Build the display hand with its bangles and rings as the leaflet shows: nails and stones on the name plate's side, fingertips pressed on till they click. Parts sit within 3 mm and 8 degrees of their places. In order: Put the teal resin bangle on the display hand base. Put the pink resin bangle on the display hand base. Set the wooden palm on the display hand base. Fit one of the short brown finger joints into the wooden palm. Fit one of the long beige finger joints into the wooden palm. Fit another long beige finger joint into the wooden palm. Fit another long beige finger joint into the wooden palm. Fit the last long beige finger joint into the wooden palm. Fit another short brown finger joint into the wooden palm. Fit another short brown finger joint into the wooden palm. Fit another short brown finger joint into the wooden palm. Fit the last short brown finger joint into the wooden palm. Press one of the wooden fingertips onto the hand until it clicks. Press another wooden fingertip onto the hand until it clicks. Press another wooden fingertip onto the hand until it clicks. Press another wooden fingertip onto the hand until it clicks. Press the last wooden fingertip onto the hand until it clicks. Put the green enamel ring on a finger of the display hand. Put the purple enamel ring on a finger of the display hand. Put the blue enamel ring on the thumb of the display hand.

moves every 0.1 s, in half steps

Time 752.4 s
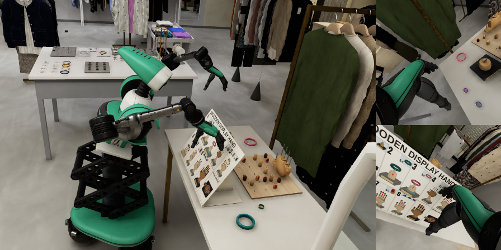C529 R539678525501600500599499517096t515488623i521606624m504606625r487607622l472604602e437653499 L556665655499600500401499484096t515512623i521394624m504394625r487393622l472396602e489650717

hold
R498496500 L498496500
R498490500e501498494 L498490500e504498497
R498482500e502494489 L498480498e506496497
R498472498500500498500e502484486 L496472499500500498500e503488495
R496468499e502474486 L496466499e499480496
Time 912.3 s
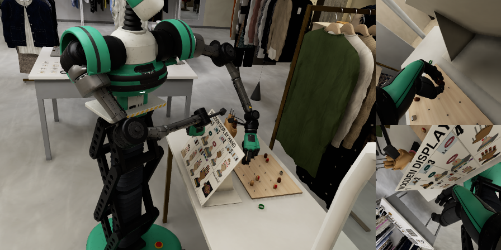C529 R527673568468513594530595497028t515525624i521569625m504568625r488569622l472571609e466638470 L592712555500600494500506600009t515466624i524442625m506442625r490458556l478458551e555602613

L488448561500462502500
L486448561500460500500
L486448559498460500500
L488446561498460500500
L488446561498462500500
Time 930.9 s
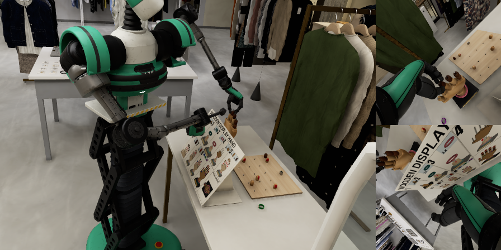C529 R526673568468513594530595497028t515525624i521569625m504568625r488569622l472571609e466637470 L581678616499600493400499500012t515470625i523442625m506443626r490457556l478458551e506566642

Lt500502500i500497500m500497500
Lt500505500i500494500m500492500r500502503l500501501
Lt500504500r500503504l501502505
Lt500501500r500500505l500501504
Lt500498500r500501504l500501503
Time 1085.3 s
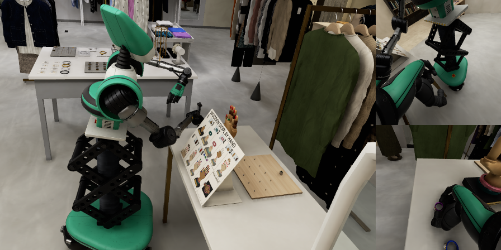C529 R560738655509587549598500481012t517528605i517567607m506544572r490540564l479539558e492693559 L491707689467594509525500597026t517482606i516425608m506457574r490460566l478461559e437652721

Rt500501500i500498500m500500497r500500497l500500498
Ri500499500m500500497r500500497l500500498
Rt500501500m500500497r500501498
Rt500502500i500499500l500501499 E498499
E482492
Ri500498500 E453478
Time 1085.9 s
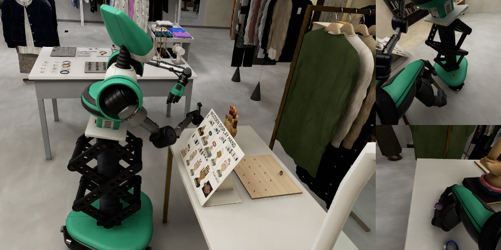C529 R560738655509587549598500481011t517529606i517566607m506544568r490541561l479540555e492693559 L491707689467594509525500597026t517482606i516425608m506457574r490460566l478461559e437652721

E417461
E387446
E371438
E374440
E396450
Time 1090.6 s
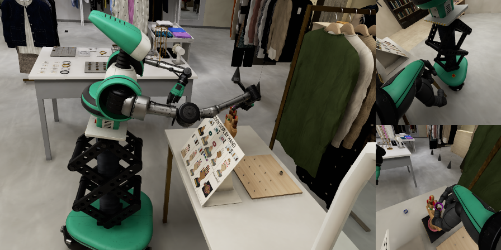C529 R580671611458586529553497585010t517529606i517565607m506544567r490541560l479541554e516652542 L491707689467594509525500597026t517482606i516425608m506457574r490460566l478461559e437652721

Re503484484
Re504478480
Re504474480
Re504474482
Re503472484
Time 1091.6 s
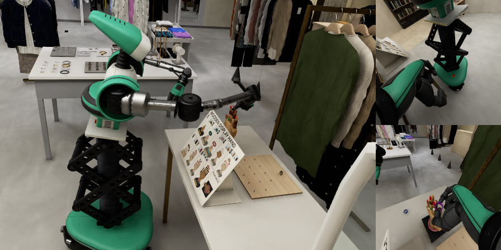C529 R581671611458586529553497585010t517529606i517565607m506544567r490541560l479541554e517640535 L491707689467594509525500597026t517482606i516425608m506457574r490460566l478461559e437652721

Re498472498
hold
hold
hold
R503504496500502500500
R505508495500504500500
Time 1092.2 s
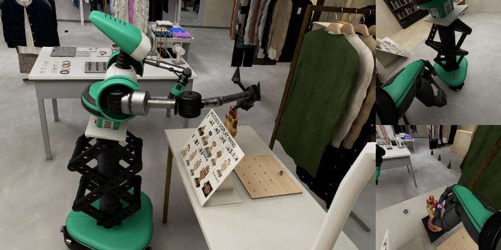C529 R581671611458586529553497584010t517529606i517565607m506544567r490541560l479541554e517636535 L491707689467594509525500597026t517482606i516425608m506457574r490460566l478461559e437652721

R503508496500504498500
R500506500
R500508500
R500516500
R500526500
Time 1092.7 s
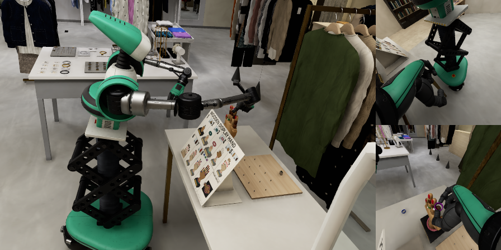C529 R581674611459586530555497584010t517529606i517565607m506544567r490541560l479541554e517638533 L491707689467594509525500597026t517482606i516425608m506457574r490460566l478461559e437652721

R500538498
R500544498e500514500
R498544500
R498544500
R498546500
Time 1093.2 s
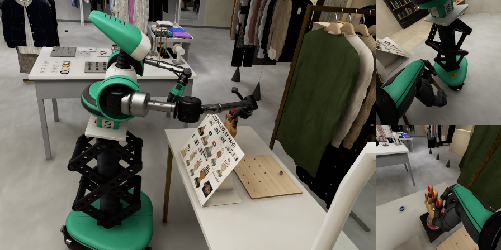C529 R581684611459586530555497584010t517529606i517565607m506544567r490541560l479541554e517642533 L491707689467594509525500597026t517482606i516425608m506457574r490460566l478461559e437652721

R500544500
R500544498
R500534498t501503499i500497499
R498522500r500500499l500500499
R498510500t501504499m500500499
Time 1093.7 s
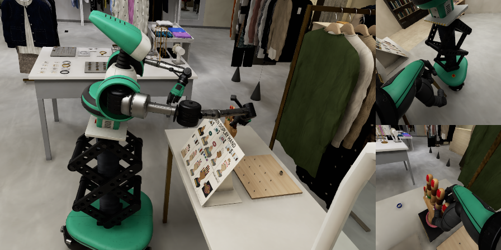C529 R582693611459586530555497584010t517530606i517565607m506544567r490541560l479541554e517647535 L491707689467594509525500597026t517482606i516425608m506457574r490460566l478461559e437652721

R498504500i501496499m500500498r500501498
Rr500501498l500501499
Rt501505498i501495498m500500498r500501498l500501498
Rt500505498m500500497r500501498
hold
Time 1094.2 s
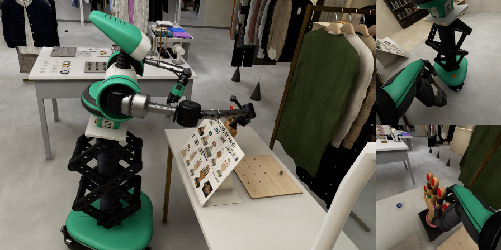C529 R582694611459586530555497584010t518530606i518565608m506545565r490543557l478541552e517647535 L491707689467594509525500597026t517482606i516425608m506457574r490460566l478461559e437652721

R500502498
hold
hold
hold
Rt500502499i500498499
Rt501500500i500499500m500500501
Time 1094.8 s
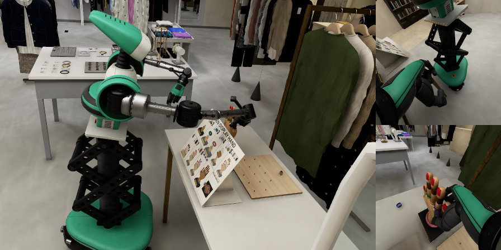C529 R582694611459586530555497584011t517530606i518565608m506546564r490543557l478542552e517647535 L491707689467594509525500597026t517482606i516425608m506457574r490460566l478461559e437652721

Rt500499500i500501500m500500501
Rt500498500i500502500m500500501
R498500500t499497500i500503500m500500499
Rt499497500i500503500m500500499
Rt499492501i499508500m500498503r500499502l500500501
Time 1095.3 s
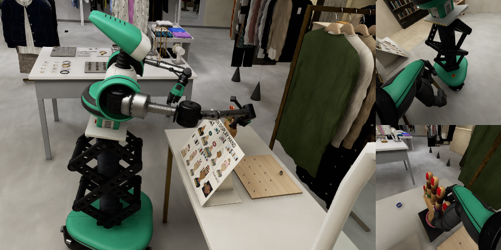C529 R582695611459586530555497584016t517526606i517568608m506547564r490543557l478542552e517647535 L491707689467594509525500597026t517482606i516425608m506457574r490460566l478461559e437652721

Rt499493500m500498505r500498506l501498505
Rm500497509r500499505l500499504
Rm500499507r500500502
R500496500t500499500m500500506r500500502l501499503
R502494502m500500507
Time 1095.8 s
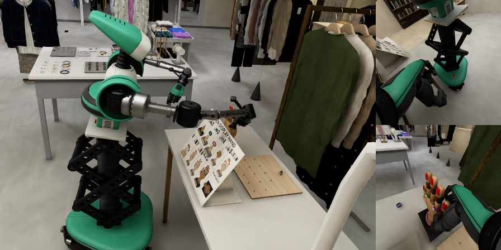C529 R582694610459586530555497584025t516519606i516575608m506544572r490542562l478540556e517647535 L491707689467594509525500597026t517482606i516425608m506457574r490460566l478461559e437652721

R501488504m500499507r500500502l501499503
R502484502r500500502
R500486500m500499503
Rm501500500
Rm500500499r500499501
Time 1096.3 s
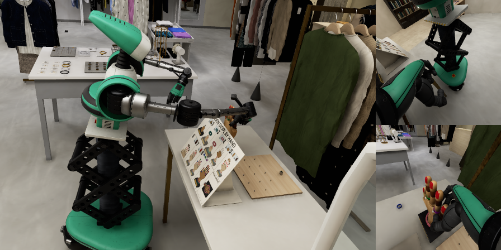C529 R582692611459586530555497584026t516519606i516575608m506544580r490541565l479539559e517646535 L491707689467594509525500597026t517482606i516425608m506457574r490460566l478461559e437652721

Rm500500498
Rm500500497r500499501
Rm500500497
Rm500500497
Rm500499498
Rm500499498
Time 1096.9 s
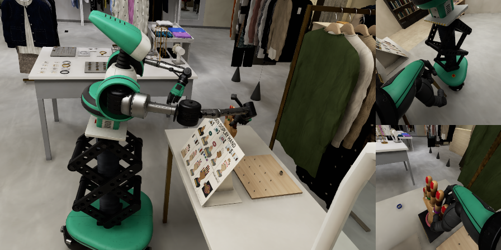C529 R582692611459586530555497584025t516519606i516575608m506544576r490540566l479539559e517646535 L491707689467594509525500597026t517482606i516425608m506457574r490460566l478461559e437652721

Rm500499498
R500488500 L508504491500502500500i500501499
R500468500 L523510478500508500500t500497500i501504499m500500498r500499498l501500499
R500448500m500500499 L543518460500516500500t499500500i500501500m499500500r500499500l501500500
R500440500e501466496 L561526445500522500500t500498500i500502500m500500499r500500499l500500499
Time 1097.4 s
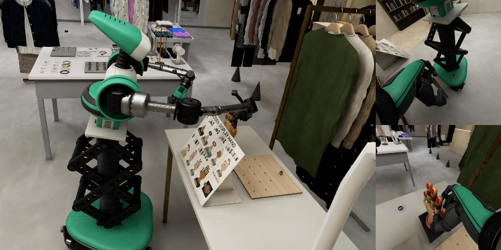C529 R582685611460586530555497583025t516519606i516575608m506543574r490540566l479539559e517644535 L497710684467594511532500595024t516480606i517427607m506457573r490460565l479461559e442657719

R500438500m500501500e500464498 L573532434500524500500i500500501m500500501r500500501l500500501
R500438500e500466502 L578534430500526500500t500499500i500502500e602552450
R500438500 L578534431502528498500t500497500i501504499m500500498r500499498l500499499e605522448
R500434500500502502500 L578532431502528498500t500500501i500499500m500500501r499500500l500499500e603500446
R497436487500506502500 L576534430500526498500t500501500i500498500m500500501r500500501l500500501e601496439
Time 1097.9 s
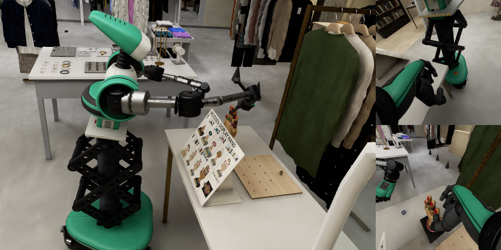C529 R582669611459586530556497583026t516519606i516575608m506544574r490540566l479539559e517636535 L516719666470594518553501585021t516478607i517429607m506457574r490460565l479460559e467668706

R495438464498516502500 L576534432500526498500t500501500l500501501e597496428
R493446437498522502500 L576532432500526498500e591492419
R489454416498526502500 L576530432501526496500e587490408
R488466412500524502500 L568528439501524496500e573494405
R491472425500520502500 L558524449500520498500e558496410
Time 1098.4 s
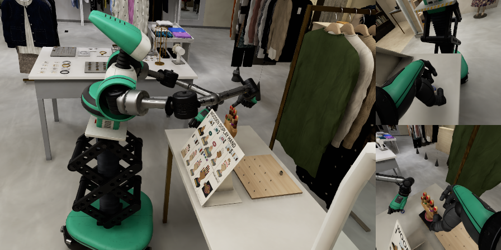C529 R580658594465586537571499571026t516519606i516575608m506544574r490540566l479539559e512627515 L534727650475594524569500572022t516479606i517427607m506456574r490460566l478461560e490666685

R493482445498514502500 L542518464500516498500e540498425
R495488466498508502500 L529512478500510498500e525498448
R498490481498504500500 L515506487500506498500
R497496493500502502500
hold
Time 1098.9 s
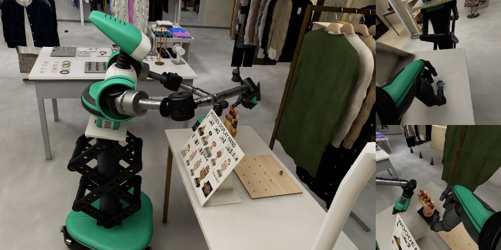C529 R579655587466586538575500566026t516519606i516575608m506544574r490540566l479539559e508626507 L539729645477594526574500567022t516479606i517427607m506456574r490460566l478461560e496666672

hold
hold
R500500500 L500500500
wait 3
L495520497498500500500
L489540492
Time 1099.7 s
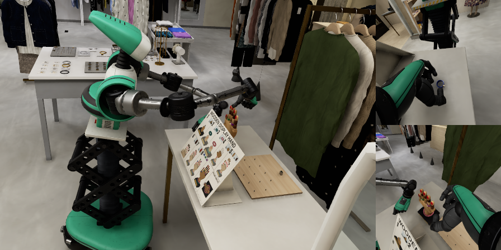C529 R579655587466586538575500566026t516519606i516575608m506544574r490540566l479539559e508626507 L539732645477594525574500567022t516479606i517427607m506456574r490460566l478461560e496666672

L489548492
L495538497
L498526500
L498516500
L500508500
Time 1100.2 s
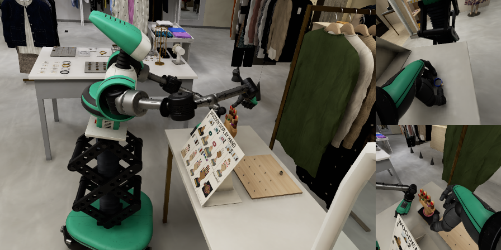C529 R579656587466586538575500566026t516519606i516575608m506544574r490540566l479539559e508626507 L537739644477594525574500567022t516479606i517427607m506456574r490460566l478461560e495670669

hold
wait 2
Lt500498500i500502501
Lt501492500i501508501
Li500506501
Lt500498500i500501500m500500499r500500499l501500499
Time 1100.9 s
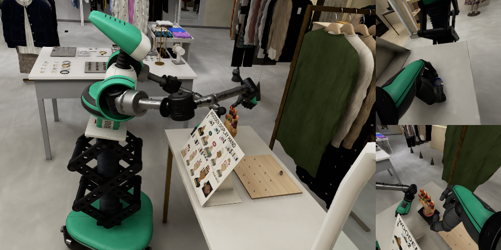C529 R579656587466586538575500566026t516519606i516575608m506544574r490540566l479539559e508626507 L538739644477594525574500567013t518472606i517433607m506457574r490460566l478461560e495670669

Lt500497499i500502499m500500497r500500497l501500497
hold
Li500503499m500500497r500500497l501500497
Lt500497499i500503499m500500497r500500497l501499497
Lm500500497r500500497
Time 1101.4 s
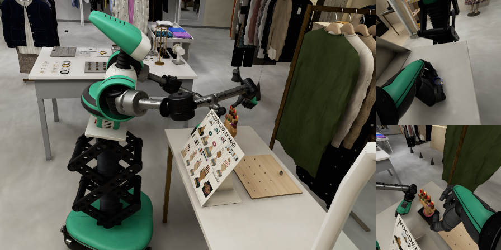C529 R579656587466586538575500566026t516519606i516575608m506544574r490540566l479539559e508626507 L538739644477594525574500567011t518471605i518434606m506456570r490460562l479461555e495670669

Lt500496500i500503500m500500497r500500497l500500498
Lm500500497r500500497l500500498
Lt500496499i501504499m500500497l500500498
L498498500m500500497r500499497l500499498
L498490500
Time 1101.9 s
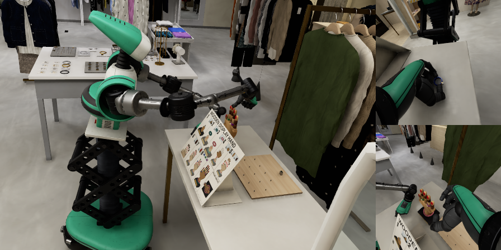C529 R579656587466586538575500566026t516519606i516575608m506544574r490540566l479539559e508626507 L537739644477594525574500567010t518470606i518434607m506456565r491459557l479460552e495670669

L500476498500498500500t500497499i500503499m500499498r499499499l500499499
L501458496500492500500t500499500i500502500m500499500r499498500l500499500
L502440492500482500500m500500501r499499501l500500502
L502420490500472500500m500500503r500500502
L508412493500464500500l500501502e491470543
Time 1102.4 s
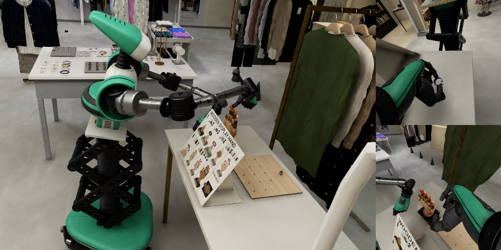C529 R579656587466586538575500566026t516519606i516575608m506544574r490540566l479539559e508626507 L538725642474594522564500577011t518471606i518434607m506456566r490458559l478460553e494667676

L514418501500460500500e492470539
L519430508500460500500
L522438511500460500500t500497499
L524442513500460500500t500498499
L524444513500460500500t500497499r500500501
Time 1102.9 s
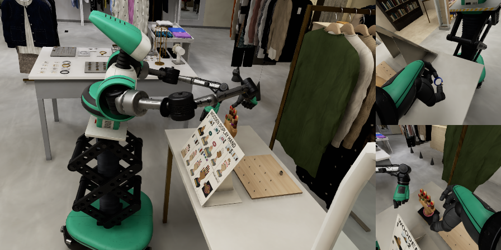C529 R579656587466586538575500566026t516519606i516575608m506544574r490540566l479539559e508626507 L543708644468594512534499594011t517471606i518435607m506456567r490459559l478460554e492661684

L524444513500460500500m500501501l501500501
L524446513500458500500
L524450513500458500500
L523452515500460498500
L523452515500460498500e486478528
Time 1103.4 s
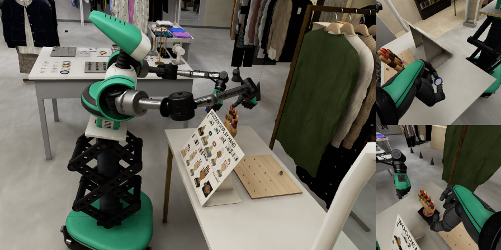C529 R579656587466586538575500566026t516519606i516575608m506544574r490540566l479539559e508626507 L549695647466594501499498600010t517471606i518434608m506457568r490459560l479460555e489657690

L525454516500460500500
L525458516500460500500
L525460516500460500500
L525462516500460498500
L525464516500460498500
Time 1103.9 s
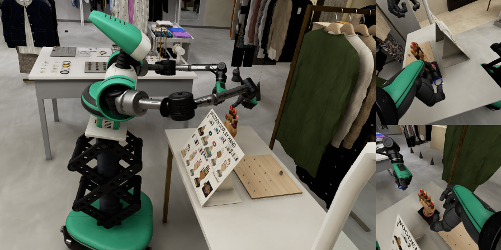C529 R579656587466586538575500566026t516519606i516575608m506544574r490540566l479539559e508626507 L556685650468594490465498594010t517471606i518434608m506457568r490459560l479460555e486653695

L526468512500460498500
L527472508500460500500
L529480498500460500500
L531486490500460498500
L533496478502460498500e494492507
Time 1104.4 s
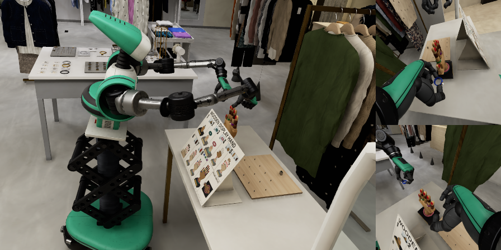C529 R579656587466586538575500566026t516519606i516575608m506544574r490540566l479539559e508626507 L563680650473594480435498576010t517471606i518434608m506457568r490459560l479460555e484651698

L535504469502460498500
L540514455500460498500
L542524444500460498500t501497499i500503499
L540532437500462498500m500499499r500500499l500499499
L536534436500468498500t501496499i501504499m500499498r500499498
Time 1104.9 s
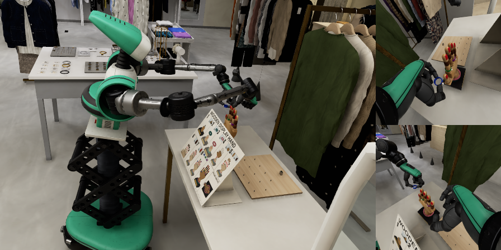C529 R579656587466586538575500566026t516519606i516575608m506544574r490540566l479539559e508626507 L573685637481594473413497550010t518471606i517435607m506456567r490459560l479460554e486652696

L528530447500476498500m500499498l500499498
L518522463500486498500t500495498m500500497r500499498l500499498
L510512482500492498500i500505498r500499498
L504506493t500497499i500503499
Lt500498499i500502499m500500501r500501500l500501501
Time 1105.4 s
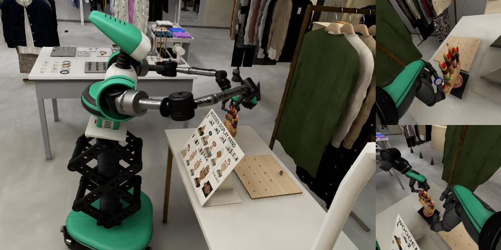C529 R579656587466586538575500566026t516519606i516575608m506544574r490540566l479539559e508626507 L577689630484595471409497541010t518470606i517435608m506456564r490457557l478458552e488653692

L498500500m500500503r500501502
Ll501501502
Lm500500502r500500502
hold
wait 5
L494504501500500498500
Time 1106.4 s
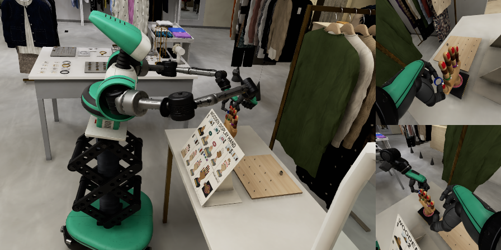C529 R579656587466586538575500566026t516519606i516575608m506544574r490540566l479539559e508626507 L577689630485595471409498541010t518470606i517435608m506456567r490458560l479460554e488653693

L489510502501500494500
L487512501501500494500
L492506500501500494500
L496504499
L498504498
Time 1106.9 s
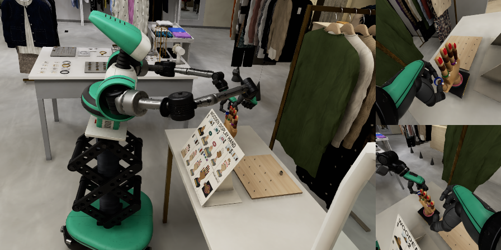C529 R579656587466586538575500566026t516519606i516575608m506544574r490540566l479539559e508626507 L575691630489595472409501541010t518470606i517435608m506456567r490458560l479460554e486655695

L500510498
L500516500e500498500
L500526500
L498532500
L498542500
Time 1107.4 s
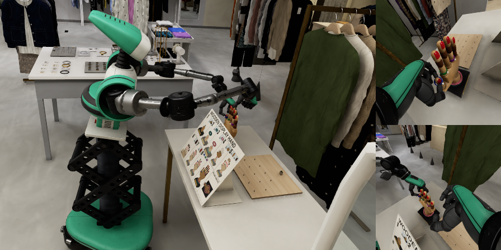C529 R579656587466586538575500566026t516519606i516575608m506544574r490540566l479539559e508626507 L575697630488595472409501541010t518470606i517435608m506456567r490458560l479460554e486656695

L500542500
L500540500
L500536500
L498528500
L498520500
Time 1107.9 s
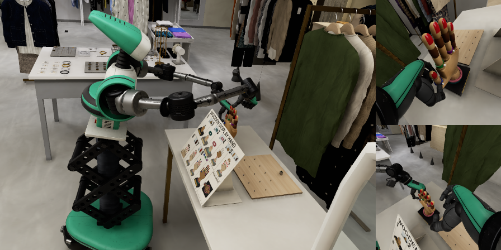C529 R579656587466586538575500566026t516519606i516575608m506544574r490540566l479539559e508626507 L575706630488595472409501541010t518470606i517435608m506456567r490458560l479460554e485660694

hold
L500504500
L500500500
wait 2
L496498499
L494498499
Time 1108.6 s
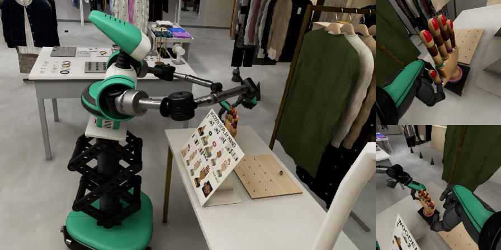C529 R579656587466586538575500566026t516519606i516575608m506544574r490540566l479539559e508626507 L575707630488595472409501541010t518470606i517435608m506456567r490458560l479460554e485660694

L494500499
hold
L500500500
L504498501
hold
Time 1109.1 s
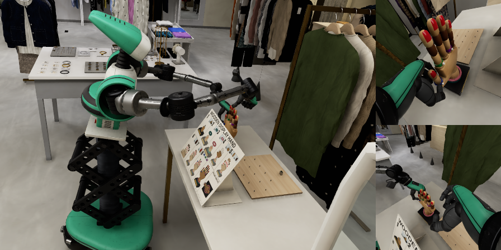C529 R579656587466586538575500566026t516519606i516575608m506544574r490540566l479539559e508626507 L575707630488595472409501541010t518470606i517435608m506456567r490458560l479460554e485660694

hold
hold
Lt500499500i500502500
Lt501500500i500501500
Lt500501500i500499500
Lt500502500i500498500
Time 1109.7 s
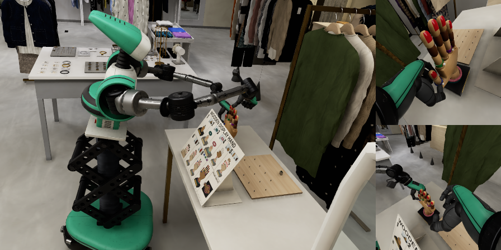C529 R579656587466586538575500566026t516519606i516575608m506544574r490540566l479539559e508626507 L575707630488595472409501541011t518471606i517434608m506456567r490458560l479460554e485660694

Lt499503500i500497500
Lt499503500i499497500
Lt499508500i499492499m500500503r500500502l500500502
Lt499507500i499494499m500501505l500502503
Lm500501505
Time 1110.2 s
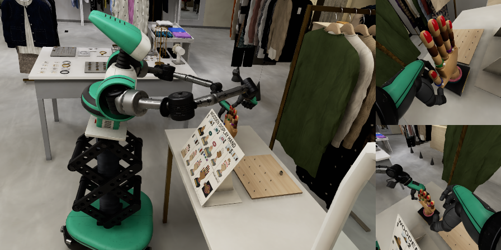C529 R579656587466586538575500566026t516519606i516575608m506544574r490540566l479539559e508626507 L575707630488595472409501541023t517479606i516426607m506456570r490458561l479460556e485660694

Li500499500m500500504r500500502l500501503
L500498502
L501494506r500500502
L503488507l500500501
L501484504r500501501
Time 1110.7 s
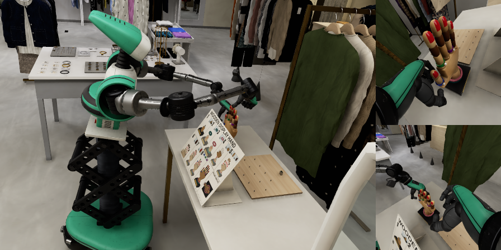C529 R579656587466586538575500566026t516519606i516575608m506544574r490540566l479539559e508626507 L575706631488595472409501541025t516481606i516425607m506456574r490458564l478461559e485660695

L500486500r500501501
hold
Lr500501501
hold
hold
R507486487 L500478500
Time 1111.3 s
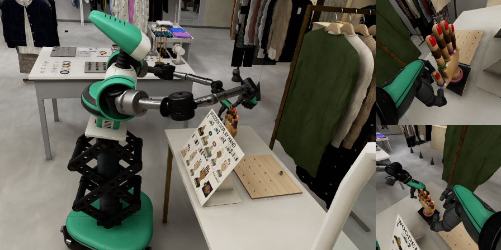C529 R579656587466586538575500566026t516519606i516575608m506544574r490540566l479539559e508626507 L575704631488595472409501541025t516481606i516425607m506456574r490460566l478461559e485659695

R516472475 L500458500
R521460468 L500440500
R519462469 L498440500e505470505
R514470474 L500436500
R510482484 L497436504
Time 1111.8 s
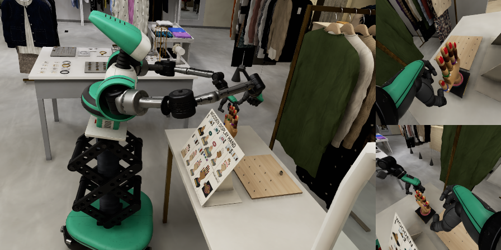C529 R583648580466586538575500566026t516519606i516575608m506544574r490540566l479539559e508624509 L575690631489595472409501541025t516481606i516425607m506456574r490460566l478461559e486654696

R506490493 L488436518
L478438536
L463446560
L452454574502500502500
L448462581
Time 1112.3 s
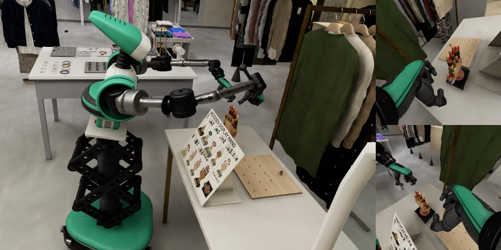C529 R584647580466586538575500566026t516519606i516575608m506544574r490540566l479539559e509624510 L568676644489596473409501541025t516481606i516425607m506456574r490460566l478461559e479649703

R498500500 L451464578
L457470569e449486536
L464474556e459484528
L476482538
L485488523
